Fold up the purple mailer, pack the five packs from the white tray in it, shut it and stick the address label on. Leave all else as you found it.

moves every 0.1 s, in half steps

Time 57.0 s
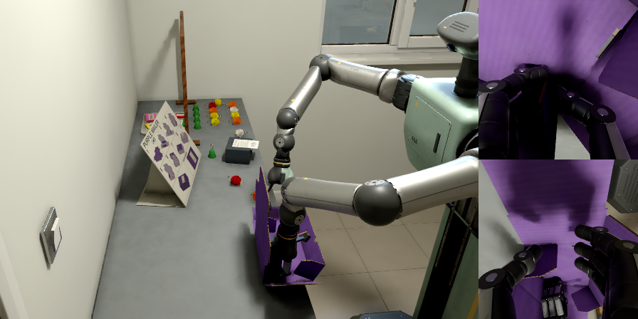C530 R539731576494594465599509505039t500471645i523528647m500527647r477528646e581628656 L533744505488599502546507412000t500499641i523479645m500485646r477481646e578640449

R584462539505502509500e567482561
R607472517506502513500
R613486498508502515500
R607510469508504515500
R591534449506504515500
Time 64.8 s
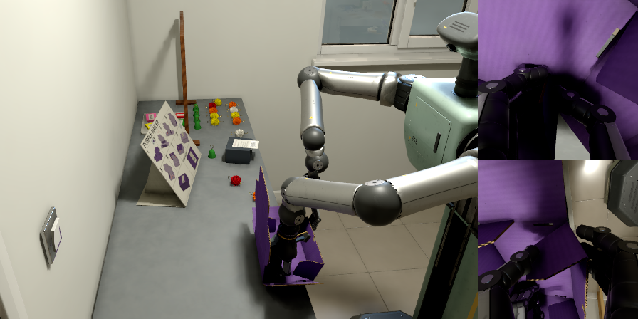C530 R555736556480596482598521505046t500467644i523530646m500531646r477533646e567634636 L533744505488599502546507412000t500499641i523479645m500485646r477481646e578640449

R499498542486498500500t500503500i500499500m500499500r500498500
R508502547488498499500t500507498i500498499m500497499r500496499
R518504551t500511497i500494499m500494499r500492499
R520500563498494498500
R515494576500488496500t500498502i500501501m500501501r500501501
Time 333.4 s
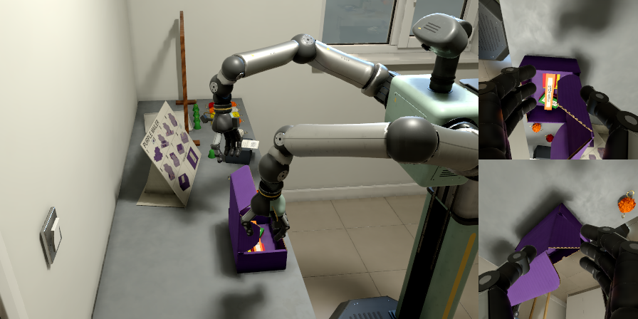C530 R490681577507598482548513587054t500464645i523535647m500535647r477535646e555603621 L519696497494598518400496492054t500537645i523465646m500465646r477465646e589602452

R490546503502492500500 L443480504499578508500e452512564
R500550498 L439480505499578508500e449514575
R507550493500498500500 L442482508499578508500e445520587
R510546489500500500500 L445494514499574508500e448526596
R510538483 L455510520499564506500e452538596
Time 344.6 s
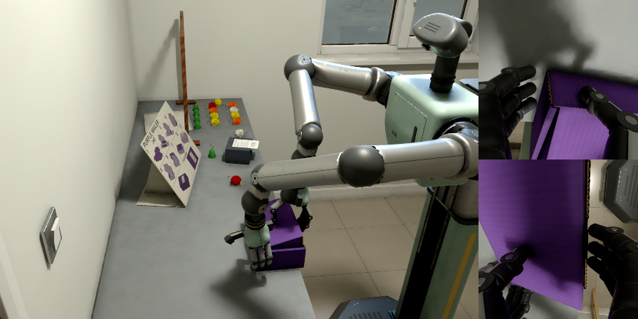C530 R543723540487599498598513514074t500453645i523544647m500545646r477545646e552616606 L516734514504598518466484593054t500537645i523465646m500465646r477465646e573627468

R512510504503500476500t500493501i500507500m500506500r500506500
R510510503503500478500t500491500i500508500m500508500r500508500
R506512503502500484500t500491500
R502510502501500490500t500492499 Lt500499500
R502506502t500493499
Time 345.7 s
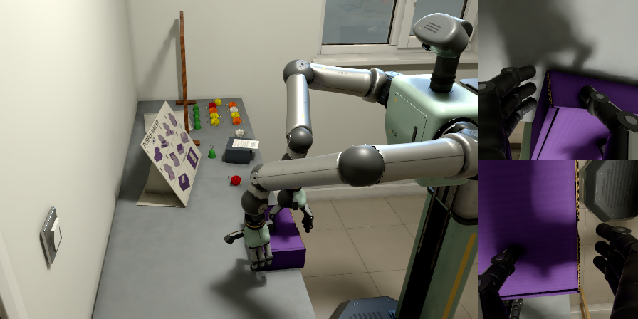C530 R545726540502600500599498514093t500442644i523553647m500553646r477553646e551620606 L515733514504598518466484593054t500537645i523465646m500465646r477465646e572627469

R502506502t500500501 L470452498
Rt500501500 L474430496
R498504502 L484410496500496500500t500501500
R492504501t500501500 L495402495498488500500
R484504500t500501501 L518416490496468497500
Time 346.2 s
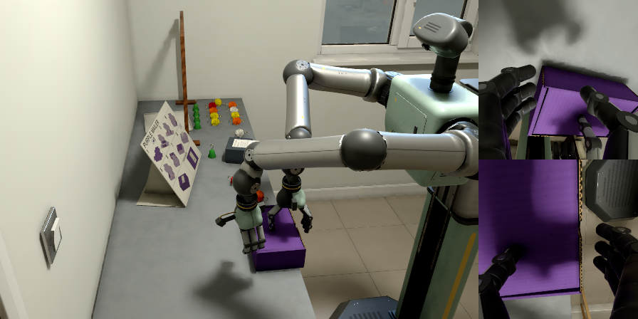C530 R544726540501600500599499514090t500445644i523553647m500553646r477553646e551620606 L510714513503598518462485591054t500537645i523465646m500465646r477465646e573617471

R478506499 L545442484493446495500
R472506498 L559462480491434495500
R468508497t500496500e502502486 L561468483491432495500
R468508497t500494500 L561470483493430495500
R472508500t500492500 L559470484493432495500e530482462
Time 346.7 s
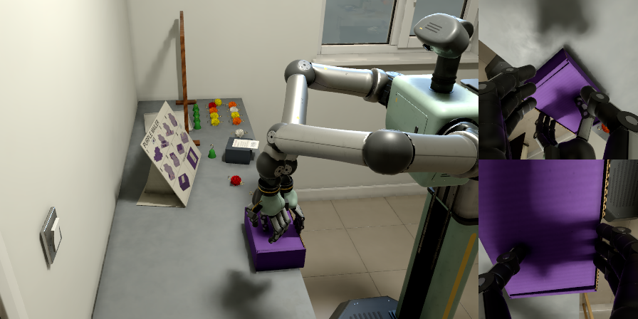C530 R536726539501600500599499514085t500450645i523553647m500553646r477553646e552619603 L524702508498599512417492555054t500537645i523465646m500465646r477465646e582612456

R480508501t500491500 L540480490495454495500e518478484
R486510502t500490499 L517492496
R492510503t500490499 L502498502498496498500
Rt500489499
Rt500492499 L500500502
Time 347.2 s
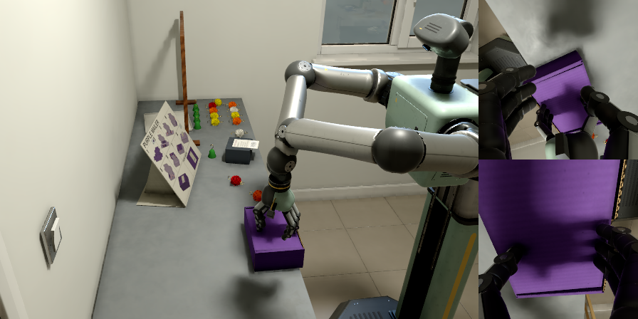C530 R533726539500600500599500513090t500446645i523553647m500553646r477553646e552620602 L529700506498600508407495537054t500537645i523465646m500465646r477465646e585609454

hold
Rt500494500
hold
hold
L499500504
Rt500495500
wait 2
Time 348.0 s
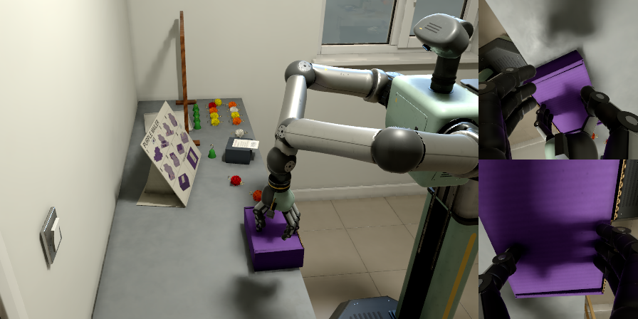C530 R533726539500600500599500513091t500444645i523553647m500553646r477553646e552620602 L529700506499600508407495537054t500537645i523465646m500465646r477465646e585609454

R507486507497500504500t500496500
R521468511496502514500
R546468519497502524500t500502500
R567490526497500532500t500504500
R553516522495500536500
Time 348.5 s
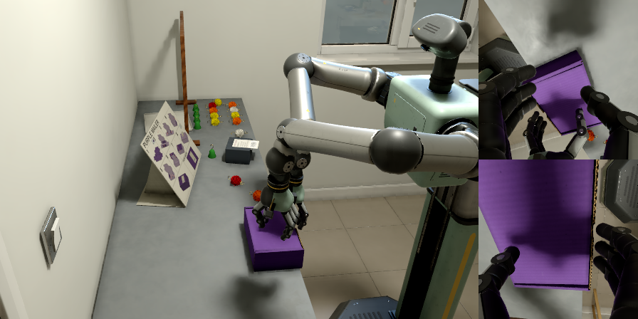C530 R541722543483598498598517513093t500442645i523553647m500553646r477553646e552614608 L528700506499600508407496537054t500537645i523465646m500465646r477465646e585609454

R525532512495500534500
R495530503497500522500
R478518499499500510500
R468506497
R468500499
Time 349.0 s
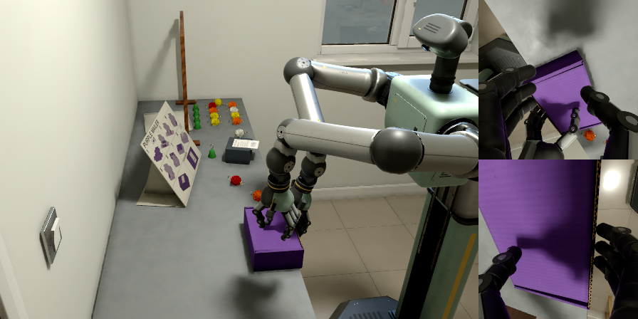C530 R540728543466594495593534512091t500444645i523553647m500553646r477553646e552618606 L528700506499600508407496537054t500537645i523465646m500465646r477465646e585609454

R466498499
R464498497e500500498
R466498497
R472496498
R498482502
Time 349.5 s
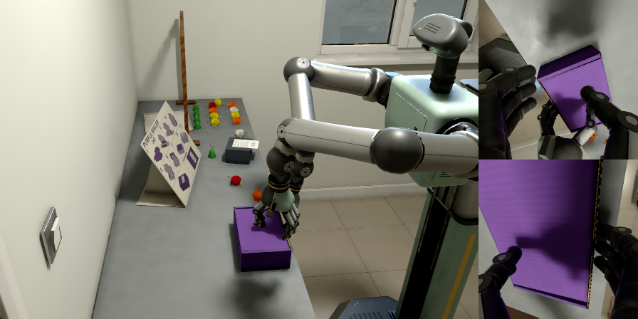C530 R530727542466594495593534512091t500444645i523553647m500554646r477554646e552618607 L529700506499600508407496537054t500537645i523465646m500465646r477465646e585609454

R520462505500500498500
R518432515499506490500
R506410527497514481500
R499416561489532478500e512458589
R503434593481550481500
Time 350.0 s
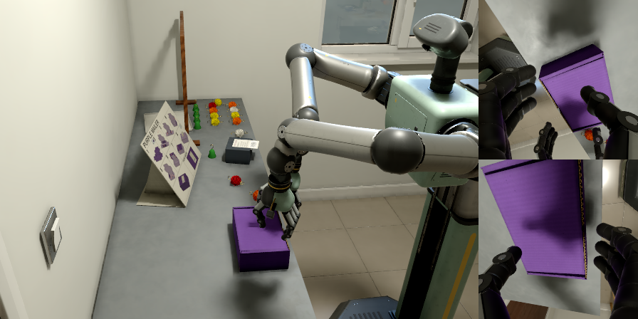C530 R533710549476597495597524499091t500444645i523553647m500554646r477554646e554608619 L529700506499600509407495537054t500537645i523465646m500465646r477465646e585609454

R504444610478558483500
R507450606480556485500
R507468566487534490500
R505490521497512495500
hold
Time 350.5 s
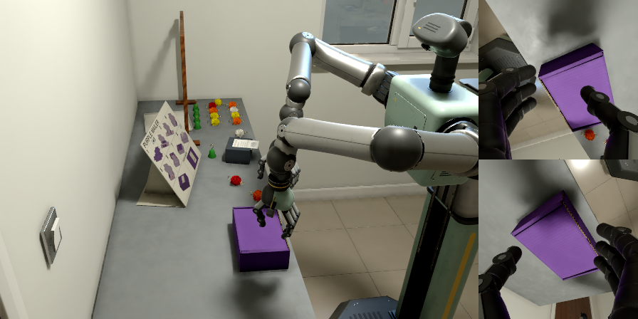C530 R534700569483598488591511461091t500444645i523553647m500554646r477554646e559607646 L529700507499600508407496537054t500537645i523465646m500465646r477465646e585609454

hold
hold
hold
R503498505
hold
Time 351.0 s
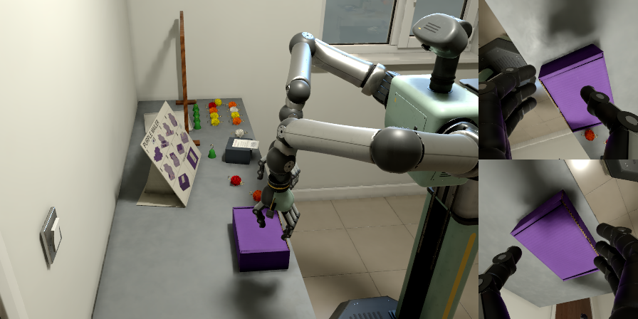C530 R534701568484598489591511461091t500444645i523553647m500554646r477554646e559607645 L529700506499600508407496537054t500537645i523465646m500465646r477465646e585609454

R502498502
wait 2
R502498500
Rt500499500i500503500m500501500r500503500
Rt500494501i500516499m500506501r500515499
Rt500489502i500530494m500513501r500530494
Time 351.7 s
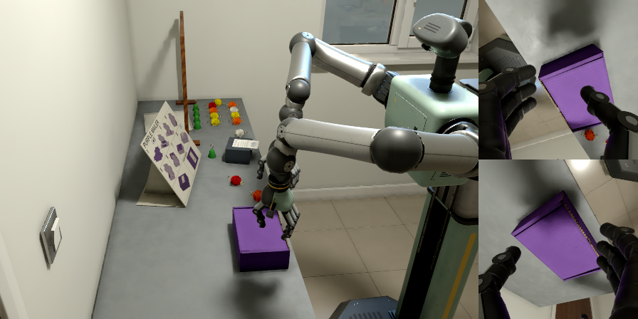C530 R534700569484598489591511461098t500441645i523562647m500557647r477562646e559607645 L529700506499600508407496537054t500537645i523465646m500465646r477465646e585609454

Rt500485501i500540487m500517500r500540487
Rt500486500i500533485m500514500r500534485
Ri500522487m500508499r500522487
Rt500494499
Rt500497499m500501500
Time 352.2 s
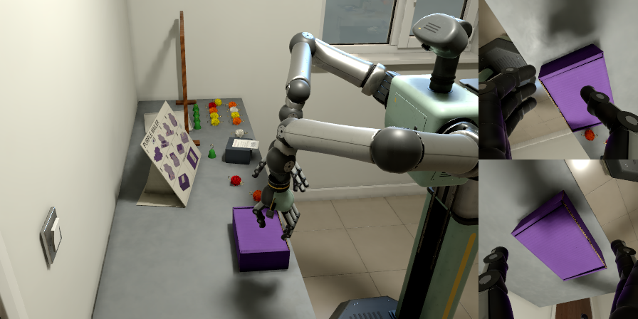C530 R534700569484598489591511461126t500426646i523602630m500573647r477602630e559607645 L529700506499600508407496537054t500537645i523465646m500465646r477465646e585609454

hold
R489500521494520501500t500503499m500496500 L498498488500494500500t500497500i500503500m500503500r500503500
R465502558485556506500t500506500m500492500e520516559 L487500462500486502500t500493500i500507500m500507500r500507500
R449502586479580507500t500509500m500489500e531522579 L479500447497478504500t500490500i500510500m500510500r500510500
R446502593477588509500t500510500m500490500e533528578 L478500442497476504500t500488500i500512500m500512500r500512500
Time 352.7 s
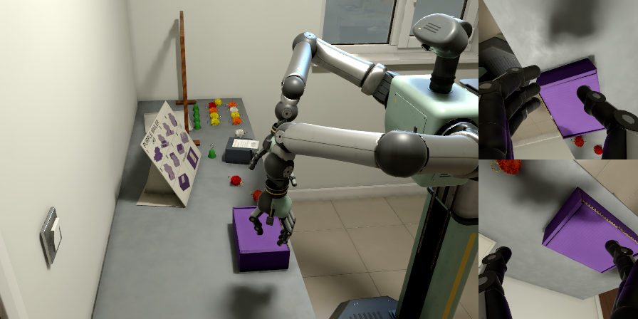C530 R525701581474596486566507425115t500432646i523603629m500565647r477602629e563609656 L525700498496600507404494526041t500531645i523472647m500472647r477472646e586609451

R446504593477590509500t500510500m500490500e532532569 L478500440495476503500t500488500i500511500m500511500r500511500
R447504589477588509500t500508499m500489499e530530557 L478500440495476503500t500498500i500501500m500501500r500501500
R445504589472586510500t500506499m500489499e536532560 L476500440497476504500t500494498i500503499m500503499r500503499
R449504586464582513500t500506499m500489500e545538565 L478500440497476504500t500499500i500502500m500502500r500502500
R452502584455578518500t500507499m500489500 L478502440497476504500t500500501i500500501m500500501r500500501
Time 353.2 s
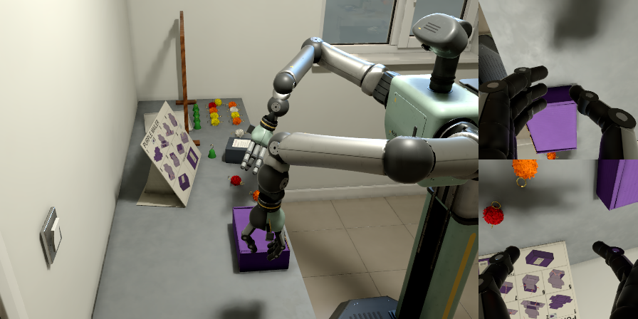C530 R510702605455588488491482402088t500443645i523603629m500549646r477602629e574618675 L518701481492600503400492504026t500523644i523479646m500479646r477479646e589611447

R456502581448570523500t500508500m500489501 L478500442497476504500t500498500i500501500m500501500r500501500
R461504575443564528500t500508500m500488500 L478500442497476504500t500500501i500501500m500501500r500501500
R463506573439560532500t500509500m500488500 L478500440495476503500t500499500i500501500m500501500r500501500
R462504569439558534500t500509500m500488500 L478500440495476503500t500497499i500502499m500502499r500502499
R462504567436558535500t500509500m500495500 L476500440497476506500t500499500i500501500m500501500r500501500
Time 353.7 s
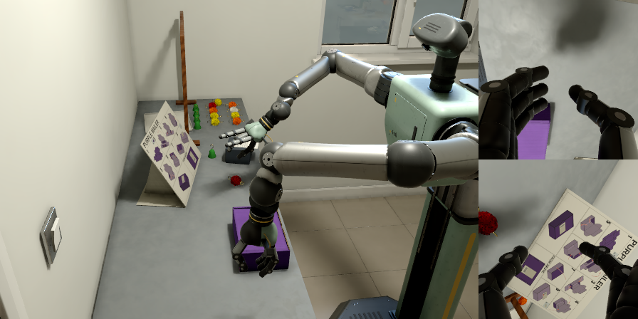C530 R499703622428566480456433440063t500453645i523603629m500534647r477602629e598634695 L512701467490599499402490483025t500522645i523480647m500480647r477480647e589613446

R463504563436556537500t500509500m500495500 L476502440497476506500t500498500
R463504563438558538500t500509500m500497500 L479502438497476504500t500496499i500502500m500502500r500502500
R473502549454544528500t500510500m500497500 L485500453498482502500t500492497i500504499m500504499r500504499
R489502521476520515500m500499500 L493498479t500499500i500501500m500501500r500500501
Rt500503500i500499501m500493499r500499500 L501498496t500498500i500501500m500501500r500501500
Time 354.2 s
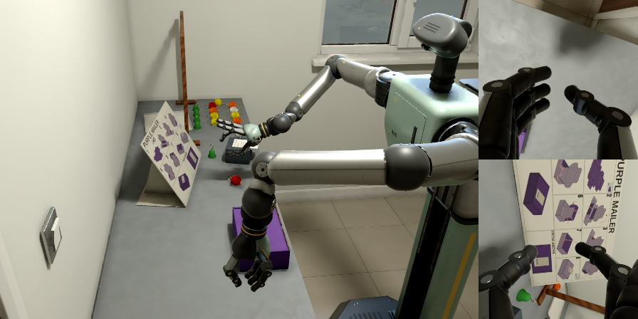C530 R490704636408538490462408497046t500465645i523603629m500529647r477602629e603641697 L506702455488599496406487467017t500517643i523483646m500483646r477482646e588615447

Ri500500499m500499500r500500499 Lt500503502i500499501m500499501r500499501
Rt500503500r500501499
Rt500502500i500501499m500499500r500501499
Rt500506499i500501499m500493498r500499502
R501498496t500502500i500503497m500501500r500500501 L502498498
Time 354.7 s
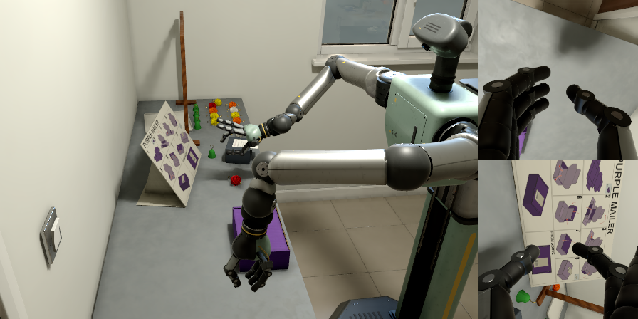C530 R490704636408538490462407497040t500468645i523600632m500525646r477602629e603641697 L506702454487599495406487467020t500519645i523482647m500482647r477482647e588615447

R501498494t500503500i500504497
hold
hold
Ri500501499r500501499
B495497493
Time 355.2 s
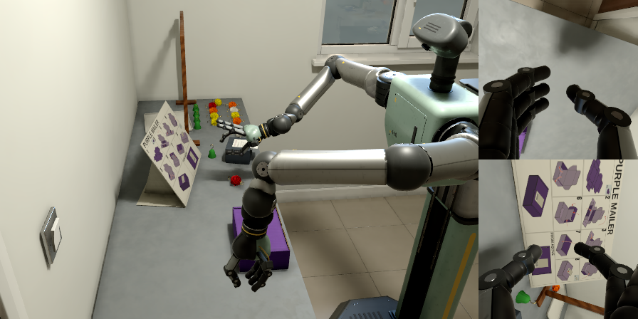C530 R490704635408538490462407497039t500470645i523603629m500527646r477601631e603641697 L506701455488599496406487467020t500519645i523482647m500482647r477482647e588615447

Rr500502498 B484489479
B470481462
B460476449
L513486513 B456474444
B459475447
